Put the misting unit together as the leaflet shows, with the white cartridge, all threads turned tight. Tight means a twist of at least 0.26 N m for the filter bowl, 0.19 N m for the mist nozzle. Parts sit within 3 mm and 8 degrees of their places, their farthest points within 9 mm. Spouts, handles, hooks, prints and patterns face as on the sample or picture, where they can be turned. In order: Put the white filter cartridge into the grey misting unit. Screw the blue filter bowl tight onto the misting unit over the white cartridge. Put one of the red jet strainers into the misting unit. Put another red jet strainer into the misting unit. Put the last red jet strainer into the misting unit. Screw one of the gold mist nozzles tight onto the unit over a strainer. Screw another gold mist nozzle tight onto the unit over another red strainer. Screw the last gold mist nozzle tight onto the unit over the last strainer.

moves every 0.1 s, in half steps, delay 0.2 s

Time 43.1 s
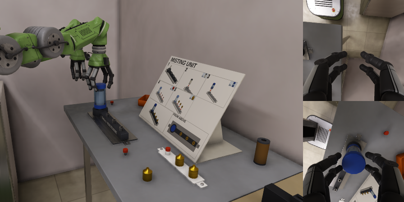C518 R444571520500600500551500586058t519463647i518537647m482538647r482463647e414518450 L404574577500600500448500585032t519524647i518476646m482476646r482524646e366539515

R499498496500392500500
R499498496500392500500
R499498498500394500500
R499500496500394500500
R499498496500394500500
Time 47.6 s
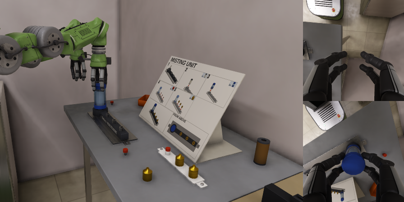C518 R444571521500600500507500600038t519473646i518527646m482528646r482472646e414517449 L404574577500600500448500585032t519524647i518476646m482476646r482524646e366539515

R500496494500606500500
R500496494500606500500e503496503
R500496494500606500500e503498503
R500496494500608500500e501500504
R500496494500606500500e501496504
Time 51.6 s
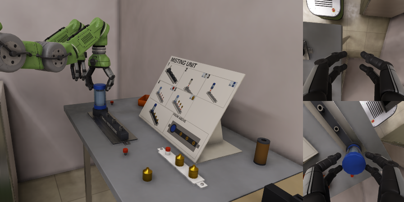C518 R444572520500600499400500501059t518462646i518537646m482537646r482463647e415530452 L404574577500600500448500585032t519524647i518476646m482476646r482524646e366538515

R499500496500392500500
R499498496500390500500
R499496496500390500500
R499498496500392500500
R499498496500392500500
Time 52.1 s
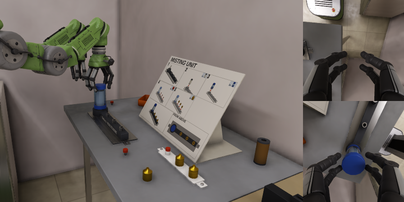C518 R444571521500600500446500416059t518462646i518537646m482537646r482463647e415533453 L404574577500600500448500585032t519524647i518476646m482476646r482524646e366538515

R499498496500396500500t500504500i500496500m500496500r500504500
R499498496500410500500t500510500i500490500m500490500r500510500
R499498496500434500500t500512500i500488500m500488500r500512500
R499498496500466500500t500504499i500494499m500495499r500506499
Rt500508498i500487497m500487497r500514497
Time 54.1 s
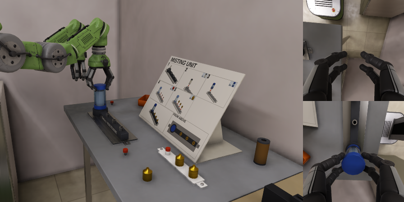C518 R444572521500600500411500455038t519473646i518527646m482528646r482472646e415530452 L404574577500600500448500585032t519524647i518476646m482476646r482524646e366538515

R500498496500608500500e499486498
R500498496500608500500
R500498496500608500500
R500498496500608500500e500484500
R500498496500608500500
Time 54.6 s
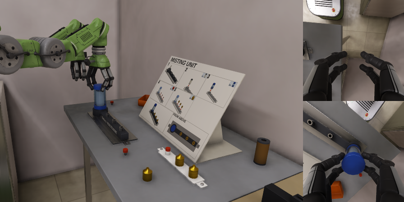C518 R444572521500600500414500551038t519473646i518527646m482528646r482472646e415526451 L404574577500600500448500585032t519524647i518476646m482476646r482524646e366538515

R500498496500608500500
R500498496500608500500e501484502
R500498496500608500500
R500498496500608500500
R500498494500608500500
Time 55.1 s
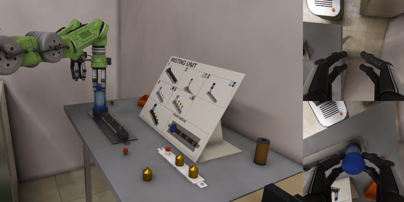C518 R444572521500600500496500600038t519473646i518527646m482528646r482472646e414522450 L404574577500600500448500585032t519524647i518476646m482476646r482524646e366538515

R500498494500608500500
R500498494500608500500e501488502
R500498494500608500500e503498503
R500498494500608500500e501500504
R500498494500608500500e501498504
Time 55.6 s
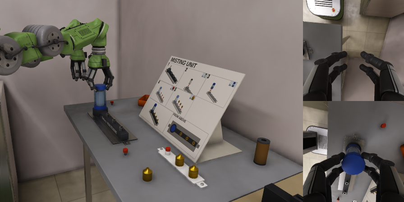C518 R444572521500600500582500558038t519473646i518527646m482528646r482472646e414517449 L404574577500600500448500585032t519524647i518476646m482476646r482524646e366538515

R500498494500608500500t499510497i501485496m501485496r501515496e501498504
R500498494500608500500t500502500i500497500m500497500r500503500e501500504
R500498494500602500500t500499500i500501500m500501500r500499500
R498498494500588500500t500499500i500502500m500501500r500499500e501496504
R499498496500566500500t500499500i500502500m500502500r500498500
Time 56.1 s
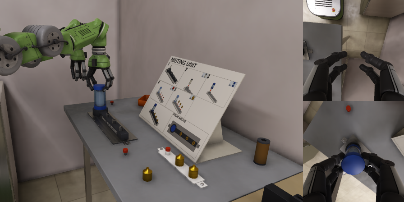C518 R444572521500600500593500463040t519471646i518527646m482528646r482471646e414517449 L404574577500600500448500585032t519524647i518476646m482476646r482524646e366538515

R499500498500536500500t500499500i500502500m500503500r500498500e502504506 Le501498504
Rt500495500i500508500m500507500r500493500
Rt500493500r500492500
R499496496t500495500i500506500m500505500r500495500
hold
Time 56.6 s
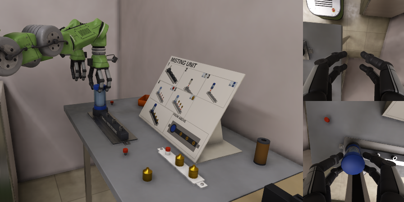C518 R444572520500600500564500423048t519468646i518531646m482531646r482467646e414517449 L404574577500600500447500585032t519524647i518476646m482476646r482524646e366538515

hold
R499498496500470500500
R499498498500440500500
R499498498500414500500
R499500496500400500500
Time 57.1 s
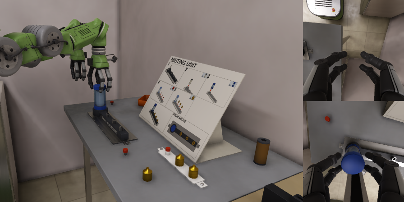C518 R444572520500600500570500429058t519463646i518537646m482536646r482463646e414517449 L404574576500600500448500585032t519524647i518476646m482476646r482524646e366538515

R499500496500392500500
R499498496500392500500m500501500
R499498496501392502500
R499498496501392502500
R501498497500392500500
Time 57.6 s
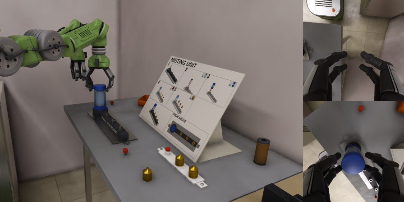C518 R444572520500600500599500511058t519463646i518537646m482536646r482463646e414521450 L404574577500600500448500585032t519524647i518476646m482476646r482524646e366538515

R499498498500392500500
R499498496500390500500
R499498496500392500500
R499500496500392500500
R499500496500392500500
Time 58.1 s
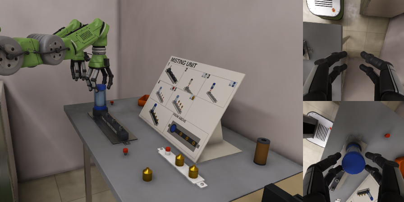C518 R444572521500600500545500589058t519463646i518537646m482537646r482463646e414524450 L404574577500600500448500585032t519524647i518476646m482476646r482524646e366538515

R499498496500392500500
R499496498500392500500
R499498498501392502500
R499500496500392500500
R499498496502392499500
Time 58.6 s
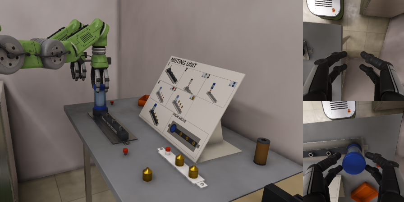C518 R444572521500600500449500586058t519463646i518537646m482537646r482463646e415527451 L404574577500600500448500585032t519524647i518476646m482476646r482524646e366538515

R499498496500392500500
R499498496500392500500
R499498496500392500500
R499498496500392500500
R499498496500390500500
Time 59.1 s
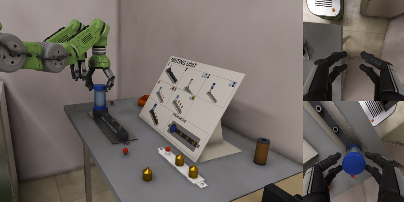C518 R444572520500600500400500504058t519463646i518537646m482537646r482463646e415531452 L404574577500600500448500585032t519524647i518476646m482476646r482524646e366538515

R499498496500392500500
R499498496502392499500
R499498496502392499500
R499498496500394500500t499503500i500498500m500498500r500503500
R499498496500406500500t499508500i500492500m500492500r500508500
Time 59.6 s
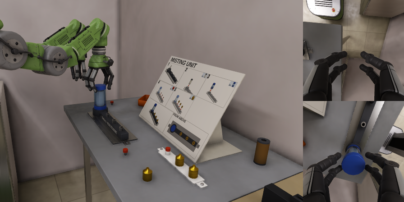C518 R444572521500600500443500418058t519463646i518537646m482537646r482463646e415533453 L404574577500600500448500585032t519524647i518476646m482476646r482524646e366538515

R499498496500426500500t500512500i500488500m500488500r500512500
R499498496500458500500t500502500i500497500m500497500r500503500
Rt500507498i500490498m500490498r500511498
R499498496500498500500t500513496i500482495m500481495r500520494
Rt500518495i500475492m500475492r500526492
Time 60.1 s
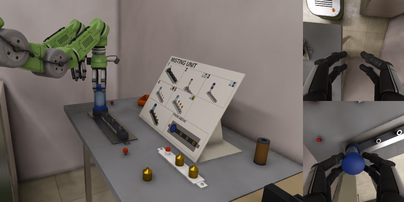C518 R444572521500600500513500401042t519471647i518529646m482529646r482470647e415535453 L404574577500600500448500585032t519524647i518476646m482476646r482524646e366538515

Rt500516495
R500496496500504500500r500524492
R500496496500528500500
R499498496500558500500
R499498496502586499500
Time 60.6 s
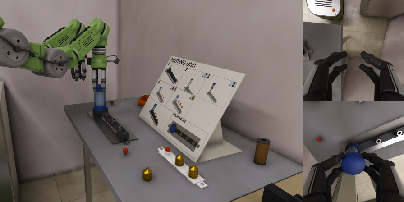C518 R444572521500600499511499401038t519473646i518527646m482528646r482472646e415535453 L404574577500600500448500585032t519524647i518476646m482476646r482524646e366538515

R499498496500482500500
Rt499511497i500483494m500473491
hold
Rm500476492r500528491
hold
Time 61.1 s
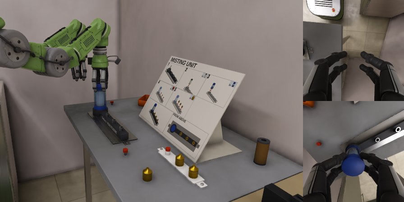C518 R445572520500600499503499400030t519476645i518523645m482529646r482469646e416534453 L404574577500600500448500585032t519524647i518476646m482476646r482524646e366538515

R491498495500502500500
R490498495500508500500
R490498497500514500500i501484494m501474491r501527492
R490498497500522500500
R490498497500526500500i501484494m501475492r501527492
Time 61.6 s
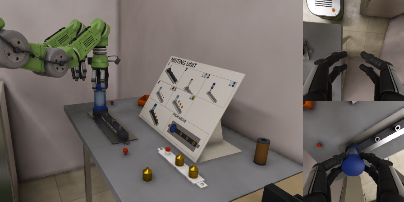C518 R445572520501600500498500400030t519476645i518522645m482529646r482469646e416534453 L404574577500600500448500585032t519524647i518476646m482476646r482524646e366538515

R490498497499526503500
R490498497499528503500
R490498497500528500500i501485494m501474491r501527492
R490498497500528500500
R497496497500498500500i501486495m501472491r501527492
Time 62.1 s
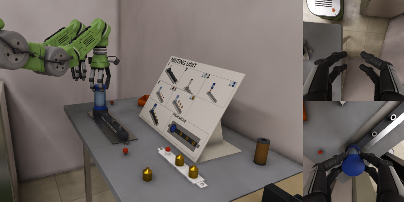C518 R445572520500600499475499403030t519476645i518522645m482530646r482469646e416533453 L404574577500600500448500585032t519524647i518476646m482476646r482524646e366538515

R497496497500488500500i501487495m501472491r501527492
Ri501487495m501473491r501527491
Ri501486495m501475492r501528491
Ri501486495m501475492r501527491
Rt499509497i501486495m501475492r501527491
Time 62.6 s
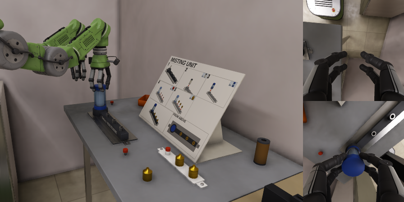C518 R445572520500600500475500403029t519477645i518521645m482529646r482469646e416533452 L404574577500600500448500585032t519524647i518476646m482476646r482524646e366538515

R495496498500504500500i501486495m501474491r501527491
R495496498500508500500
R495496498500508500500
R495496498500510500500
hold
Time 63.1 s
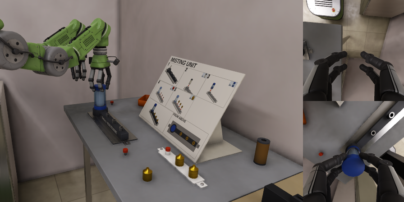C518 R445572520500600500472500404029t518477645i518521645m482530646r482469646e416533452 L404574577500600500448500585032t519524647i518476646m482476646r482524646e366538515

Ri501487495m501472490r501527491
hold
hold
R499498496500500500500i501487495m501473491r501527491
hold
hold
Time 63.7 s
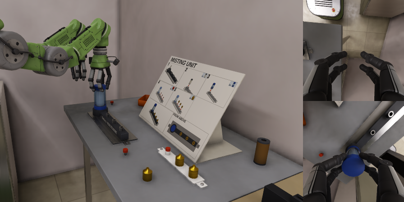C518 R445572520500600500470500405029t518476645i518521645m482530646r482469646e416533452 L404574577500600500448500585032t519524647i518476646m482476646r482524646e366538515

hold
R499498496500500500500
hold
hold
hold
Rt500506498i501490497m501479494r501521494
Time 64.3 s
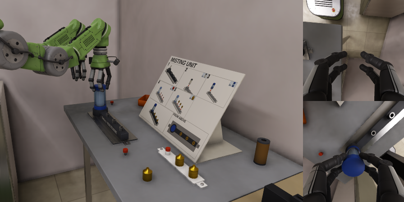C518 R445572520500600500472500404029t518477645i518521645m482530646r482469646e416533452 L404574577500600500448500585032t519524647i518476646m482476646r482524646e366538515

R497496497500506500500t500502500i500497499m500493499r500507499
R495496498500510500500t500499500i500501500m500501500r500499500
Rt500499500i500501500m500501500r500499500
Rt500498500i500502500m500501500r500499500
Rt500498500i500502500m500501500r500498500
Rt500493500i500507500m500505500r500495500
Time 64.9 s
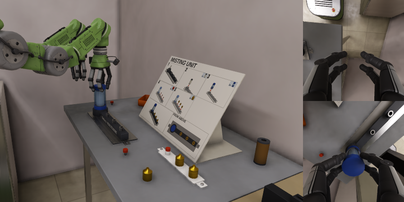C518 R445572520500600500469500405033t519475645i518523645m482532646r482467646e416533452 L404574577500600500448500585032t519524647i518476646m482476646r482524646e366538515

Rt500489500i500513500m500507500r500492500
Rt500489501i500515501m500506500r500495500
Rt500495501i500508501m500502500r500499500
Ri500502501m500499500r500503500
hold
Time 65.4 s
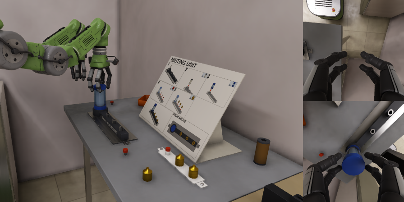C518 R444572520500600500468500405058t519463646i518537646m482538646r482460646e416533453 L404574577500600500448500585032t519524647i518476646m482476646r482524646e366538515

Rr500502500
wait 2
R500488496500502500500 L512502493
R501476491e505492502 L530506488e515500500
R505462481502506499500t500504499i500493499m500494499r500506499e503496501 L557512480e525496499
R512454465502510499500t500502500i500498500m500498500r500502500 L578520474
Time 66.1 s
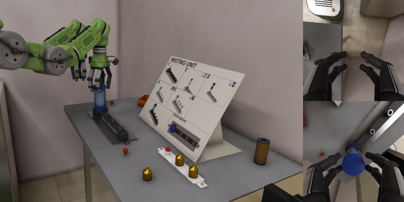C518 R445571520500600500468499405058t519463647i518537647m482537646r482463646e416532453 L405574576500600500448500585032t519524647i518476646m482476646r482524646e366538515

R522460442500514500500t500503500i500495500m500495500r500505500 L591524470
R529472420498518501500t500507499i500491498m500491499r500510499 L597524468
R534488407498520501500t500508499i500489498m500489498r500512498 L601524467
R537502404500520500500t500503500i500499500m500498500r500502500 L599526467
R536512402498520501500t500502500i500498500m500497500r500503500 L598528470
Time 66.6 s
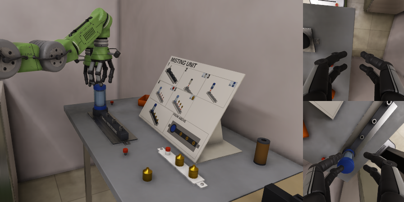C518 R449562509500600500458500409048t519467646i518531646m482532646r482468646e417528444 L425580571499600500448500585032t519524647i518476646m482476646r482524646e377540515

R536514402498520501500t500500501i500503502m500502502r500497502 L592530472
R539516403498520501500t500502500i500496500m500496500r500504500 L577532476
R538516401498522501500t500500501i500500501m500500501r500500501 L558534479
R538514401498522501500t500502500i500496500m500496500r500504500 L535528486
R538514401498520501500t500508498i500489497m500489497r500511497 L516518492
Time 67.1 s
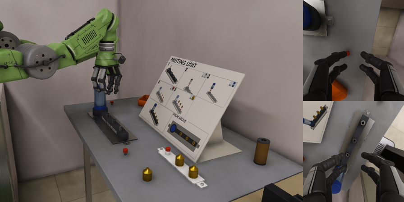C518 R459564484500600501442501419039t519472646i518527646m482527646r482473646e416530426 L450588564499600499448500585032t519524647i518476646m482476646r482524646e391539516

R538516401498520501500t500501500i500499500m500500501r500501500 L505508496
R537516404497520499500t500505499i500493498m500493498r500507498 L499502498
R535514404497520499500t500499502i500505502m500505502r500495502
R535514409500520500500t500500501m500503501
R532512418500520500500
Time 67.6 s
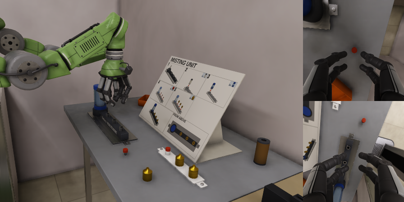C518 R470569458500600501427500431028t519476646i518521645m482521646r482480645e415534411 L456593562500600500448500585032t519524647i518476646m482476646r482524646e394538516

R527510431498518501500
R516506453497514499500
R508504471499508498500
Re498480494 Le503488501
Re497478499 Le503490501
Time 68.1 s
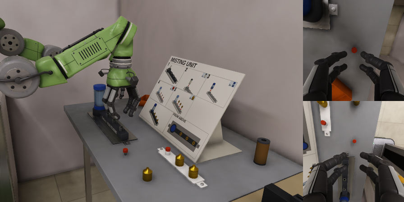C518 R478572439500600501417500444031t519477647i518524647m482524647r482476647e415536404 L456593562500600500448500585032t519524647i518476646m482476646r482524646e394539516

R499498498498500501500
R499498498
hold
hold
hold
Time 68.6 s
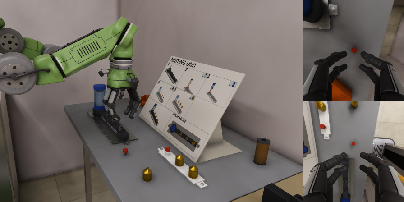C518 R478572437500600500416500446032t519476647i518524647m482524647r482476647e414534403 L456593562500600500448500585032t519524647i518476646m482476646r482524646e394538516

L497498499
R497500499
R496500501
hold
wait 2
L496504500
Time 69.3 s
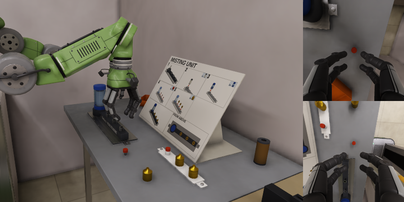C518 R478572438500600500416500446032t519476647i518524647m482524647r482476647e414534403 L456593562500600500448500585032t519524647i518476646m482476646r482524646e394538516

L494510500t500499499r500499500
L495518498
L497522497
L499522498
L499520498t500498500i500502500m500502500r500498500
L497514499t500496500i500504500m500505500r500495500
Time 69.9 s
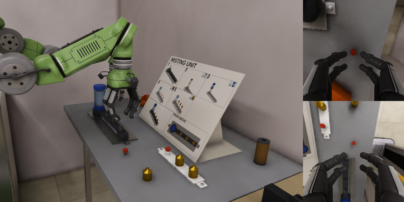C518 R478572438500600500416500446032t519476647i518524647m482524647r482476647e414534403 L455597562500600500448500585031t519523646i518476646m482476646r482523646e393539515

L497510497i500504500
Lt500496500i500504500m500505500r500495500
Lt500496500i500504500m500505500r500495500
Lt500496500i500504500m500505500r500495500
Lt500496500i500504500m500505500r500495500
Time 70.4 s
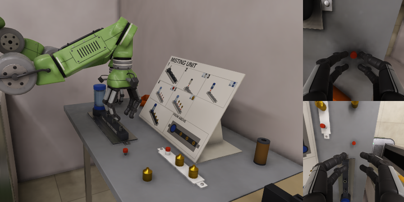C518 R478572438500600500416500446032t519476647i518524647m482524647r482476647e414534403 L455601562500600500448500585023t519519646i518480646m482481646r482519646e393540515

Lt500496500i500504500m500505500r500495500
Lt500496500i500504500m500505500r500495500
Lt500499500i500502500m500501500r500499500
Lt500497498i500507497m500505497r500495497
Lt500493497i500512495m500509496r500491496
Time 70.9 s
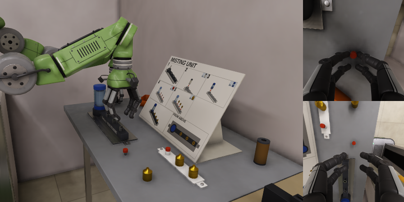C518 R478572438500600500416500446032t519476647i518524647m482524647r482476647e414534403 L455601562500600500448500585014t519514647i518484647m482488647r482512647e393540515

Lt500492496i500513494m500510495r500490495
Lt500491497m500508497r500492497
hold
Li500512496
hold
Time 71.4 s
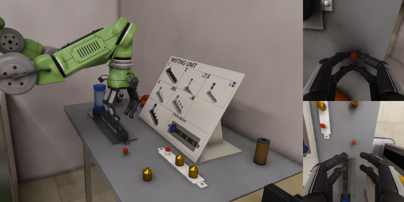C518 R478572438500600500416500446032t519476647i518524647m482524647r482476647e414534403 L455601562500600500448500585012t519514646i518486646m482494644r482506644e393540515

hold
L499498498
hold
hold
hold
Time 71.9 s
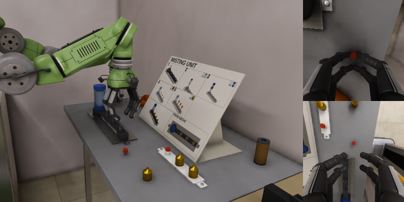C518 R478572438500600500416500446032t519476647i518524647m482524647r482476647e414534403 L455601562500600500448500585012t519513646i518486646m482494644r482506644e393540515

L499486496
L500472496500502500500
L506452487500504500500
L514436475500506500500
L525432456500508500500
L533438437500508500500
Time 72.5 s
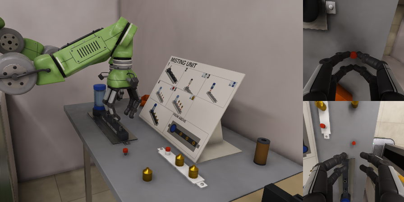C518 R478572438500600500416500446032t519476647i518524647m482524647r482476647e414534403 L456595561500600500449500586012t519513646i518486646m482494644r482506644e394539515

L539450424500508500500
L540462415500508500500
L532472406498508501500
L518476403498508501500
L503478400500508500500
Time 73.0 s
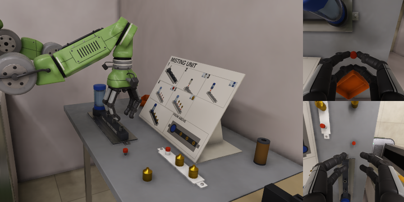C518 R478572438500600500416500446032t519476647i518524647m482524647r482476647e414534403 L465581544500600501455500589012t519513646i518486646m482494644r482506644e399535508

L491480400500508500500
L480482400498508501500
L474488403498510501500
L472500408498510501500
L474516418499508503500
